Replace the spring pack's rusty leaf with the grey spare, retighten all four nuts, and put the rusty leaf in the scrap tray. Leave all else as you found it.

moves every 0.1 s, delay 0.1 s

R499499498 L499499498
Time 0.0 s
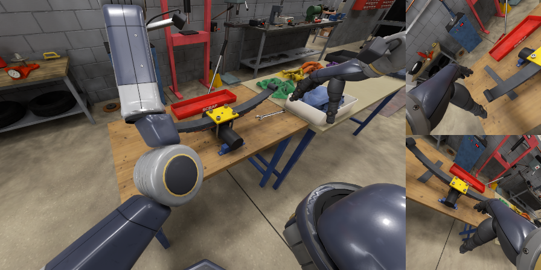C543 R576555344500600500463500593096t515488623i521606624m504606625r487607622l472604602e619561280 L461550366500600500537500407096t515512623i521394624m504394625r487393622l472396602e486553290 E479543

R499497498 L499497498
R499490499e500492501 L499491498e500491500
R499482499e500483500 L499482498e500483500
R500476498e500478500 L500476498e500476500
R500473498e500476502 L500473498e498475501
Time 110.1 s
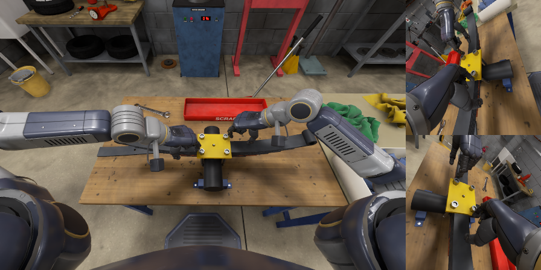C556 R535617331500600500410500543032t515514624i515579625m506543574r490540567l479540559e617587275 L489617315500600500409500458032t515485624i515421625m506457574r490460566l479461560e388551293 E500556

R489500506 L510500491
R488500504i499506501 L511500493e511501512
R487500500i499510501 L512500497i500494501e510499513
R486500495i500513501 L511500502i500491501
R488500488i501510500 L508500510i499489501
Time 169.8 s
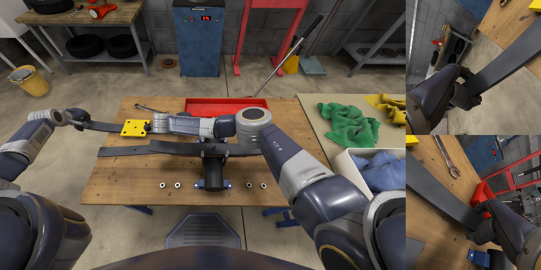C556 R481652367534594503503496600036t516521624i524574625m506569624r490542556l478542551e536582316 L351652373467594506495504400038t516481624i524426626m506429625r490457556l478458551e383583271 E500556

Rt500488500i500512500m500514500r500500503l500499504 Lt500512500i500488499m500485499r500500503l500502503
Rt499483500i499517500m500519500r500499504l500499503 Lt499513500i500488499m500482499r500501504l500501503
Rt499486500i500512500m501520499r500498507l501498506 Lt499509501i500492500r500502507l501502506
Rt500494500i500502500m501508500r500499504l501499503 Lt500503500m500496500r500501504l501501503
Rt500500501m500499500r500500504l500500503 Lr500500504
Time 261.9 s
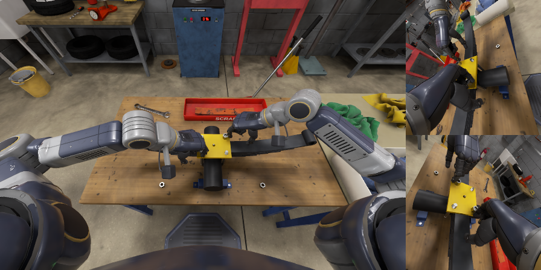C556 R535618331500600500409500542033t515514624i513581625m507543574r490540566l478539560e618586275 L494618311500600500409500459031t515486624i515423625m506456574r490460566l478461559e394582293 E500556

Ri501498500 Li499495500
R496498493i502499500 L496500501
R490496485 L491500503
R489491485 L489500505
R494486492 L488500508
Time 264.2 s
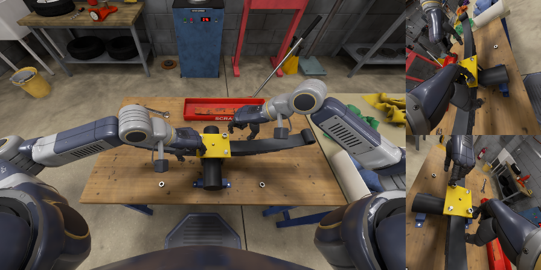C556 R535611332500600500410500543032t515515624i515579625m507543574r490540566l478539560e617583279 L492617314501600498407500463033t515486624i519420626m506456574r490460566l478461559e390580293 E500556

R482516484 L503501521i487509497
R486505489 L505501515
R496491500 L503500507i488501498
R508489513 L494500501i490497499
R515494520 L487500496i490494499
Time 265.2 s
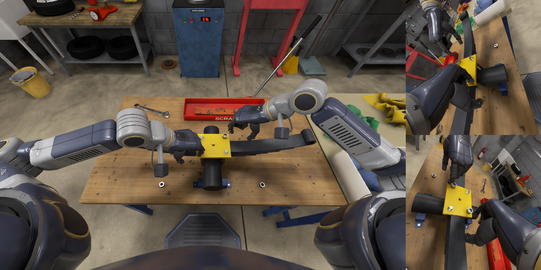C556 R535611332500600500410500543032t515515624i515579625m507543574r490540566l478539560e618583279 L490617314500600500408500460030t515486624i514426625m506456574r490460566l478461559e390580291 E500556

L501501513i492495499
L504500506i492495498
Li497498499
Li501501500
Li502502500
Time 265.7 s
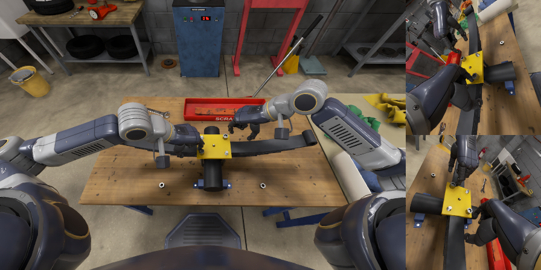C556 R535611331500600500410500543032t515515624i515579625m507543574r490540566l478539560e618583277 L490617317500600500409500458033t515486624i513419625m506456574r490460566l478461559e391580291 E500556

hold
Li502502500
R501499498
R502499497e502495499
R501499497e502496499 Li502502501
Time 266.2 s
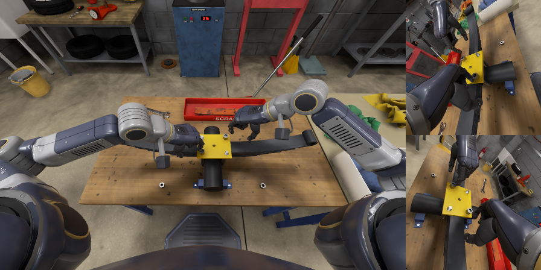C556 R536611331500600500410500543032t515515624i515579625m507543574r490540566l478539560e619582277 L490617317500600500409500458032t515486624i514420625m506456574r490460566l478461559e391580291 E500556

hold
hold
hold
R491509488 L508500499
R483516479 L514500500e511497516
R488504485 L514500495i501499500
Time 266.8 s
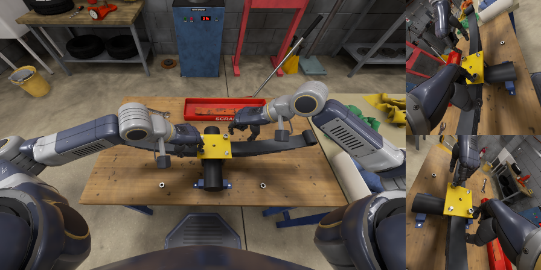C556 R533614328500600500410500543032t515515624i515579625m507543574r490540566l478539560e618585276 L492617318500600500409500458030t515486624i515425626m506456574r490460566l478461559e394580294 E500556

R498490496 L510500489i501497499
R509488508 L505499485i502499499
R516492516 L499499485
R512496512 L492500488i502506500
L489500492i501508500
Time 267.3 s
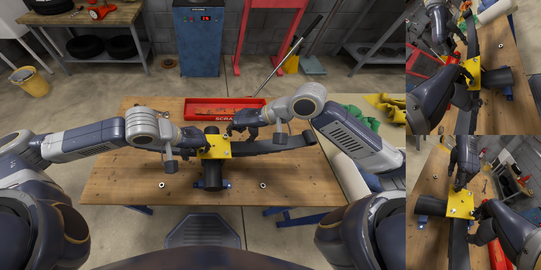C556 R535611330500600500410500543032t515515624i515579625m507543574r490540566l478539560e618583276 L495617313500600500409500458035t515486624i516415625m506456574r490460566l478461559e393580294 E500556

L491500496i500510500
Li499509500
R499500500 Li499506500
hold
R498501498 L499500501i498500500
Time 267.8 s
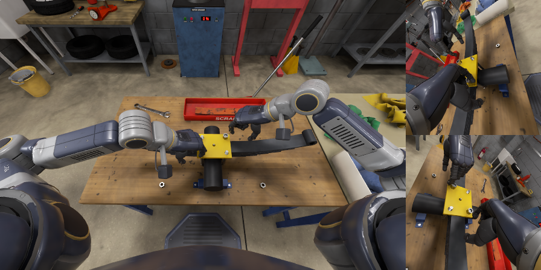C556 R536611331500600500410500543032t515515624i515579625m507543574r490540566l478539560e619583277 L493617311500600500409500459030t515486624i517425625m506456574r490460566l478461559e392580292 E500556

R490509488 L498498497i498499500
R483515481 L496494493i497498500
R488504486 L497488494i498497500
R497490495e501492504 L498485499i499497500
R509488508 L492488508i500497500
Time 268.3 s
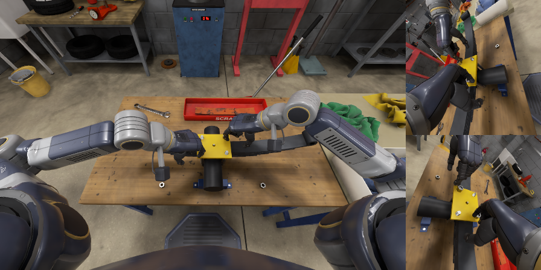C556 R531614326500600500410500543032t515515624i515579625m507543574r490540566l478539560e618584277 L492614310500600500409500458031t515486624i514423625m506456574r490460566l478461559e392578292 E500556

R516492517 L486493517
R512496513 L489496513
R504499505 L496499504
L499500500
hold
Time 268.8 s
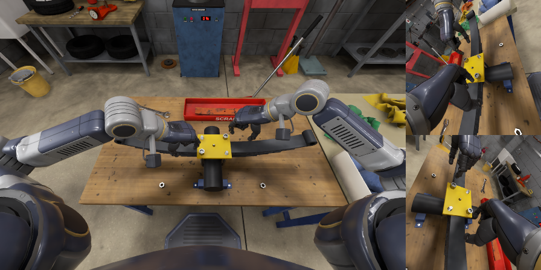C556 R536611331500600500410500543032t515515624i515579625m507543574r490540566l478539560e619583277 L487611315500600500409500458032t515486624i515421625m506456574r490460566l478461559e389577289 E500556

R500499498
hold
hold
hold
R498504494
R496509489
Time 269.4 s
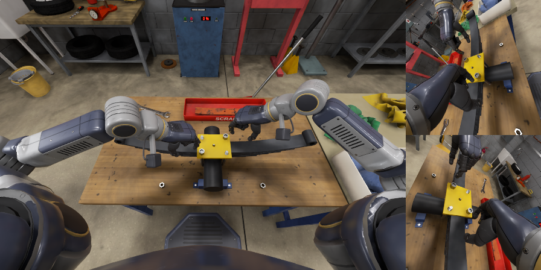C556 R536611331500600500410500543032t515515624i515579625m507543574r490540566l478539560e619583276 L487611315500600500409500458032t515486624i515421625m506456574r490460566l478461559e389577289 E500556

R497511492
R499511496
R500508499 L500499499
R498504499
R490502497
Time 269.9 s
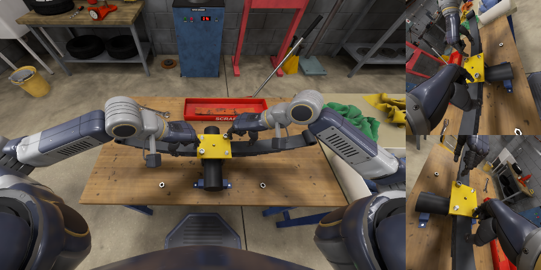C556 R535617328500600500410500543032t515515624i515579625m507543574r490540566l478539560e618586274 L487611315500600500409500458032t515486624i515421625m506456574r490460566l478461559e389577289 E500556

R482502496e495498514
R481501503
R485500512i500505500
R497500518i499508500
R509500518i498508500
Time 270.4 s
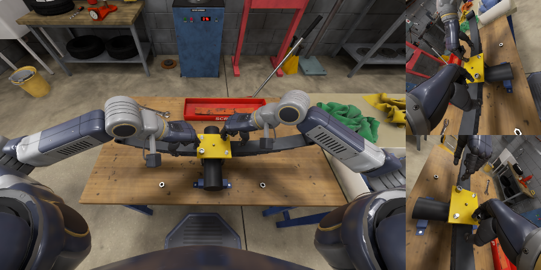C556 R527617330500600499409500542031t515515624i517577625m507543574r490540566l478539560e615586282 L487611315500600500409500458032t515486624i515421625m506456574r490460566l478461559e389577290 E500556

R518499508
R519499495i498498500
R511499485i499497500
R501499480i501493501
R488499483i502492501
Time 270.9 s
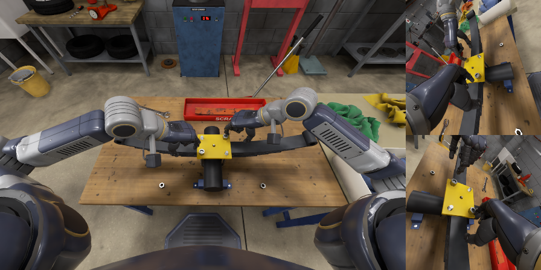C556 R534617331500600501410500544034t515514624i513584625m507543574r490540566l478539560e617586274 L487611315500600500409500458032t515486624i515421625m506456574r490460566l478461559e389577289 E500556

R479500490e495498513
R481500504i501503500e493496519
R486500514i501506500e492497520
R493500513i500510500e495498513
R499500508i498510500
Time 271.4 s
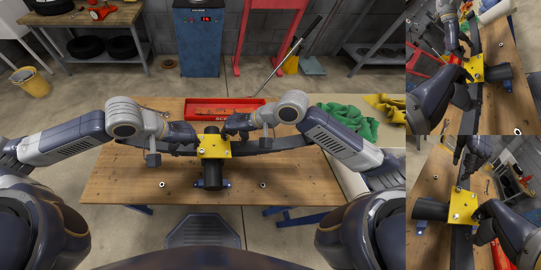C556 R527617331500600499409500542030t515515624i517575625m507543574r490540566l478539560e615585283 L488611315500600500409500458032t515486624i515421625m506456574r490460566l478461559e389577290 E500556

Ri498505500
Ri498502500
Ri499499500
Ri500497500
R500499499
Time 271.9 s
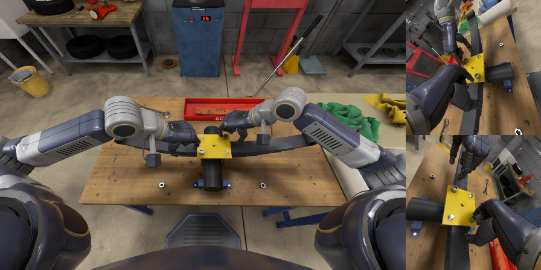C556 R527617331500600500410500543034t515515624i514583625m507543574r490540566l478539560e615585282 L487611315500600500409500458032t515486624i515421625m506456574r490460566l478461559e389577289 E500556

R500499498i501496500
hold
Ri501496500
Ri500495500
hold
R503500501
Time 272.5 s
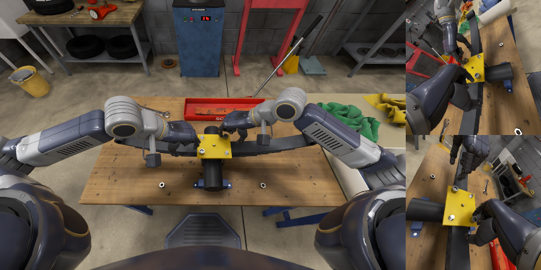C556 R527617331500600500410500543033t515514624i515581626m507543574r490540566l478539560e615585282 L487611315500600500409500458032t515486624i515421625m506456574r490460566l478461559e389577289 E500556

R507500504i501494500
R511499505
R513499502
R513500497i500491499
R512500492i500488499
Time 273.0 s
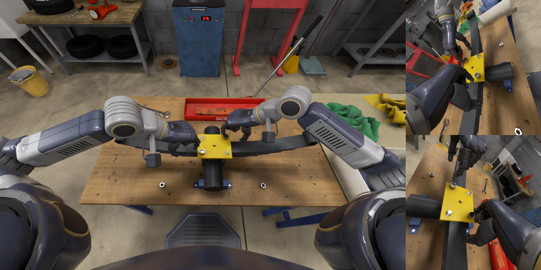C556 R531617333499600500410500543036t515514624i515588625m507543574r490540566l478539560e617586279 L488611315500600500409500458032t515486624i515421625m506456574r490460566l478461559e389577289 E500556

R510500491i501484499
Ri503479499
Ri504476499
Ri505474499
Ri505472498
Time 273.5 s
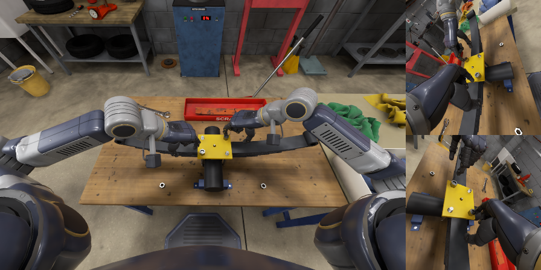C556 R533617331500600500410500544038t515514624i512591624m507543574r490540566l478539560e618586276 L488611315500600500409500458032t515486624i515421625m506456574r490460566l478461559e390577288 E500556

Ri505470498
Ri505468497
Ri506467496
Ri506468495
Ri501498500
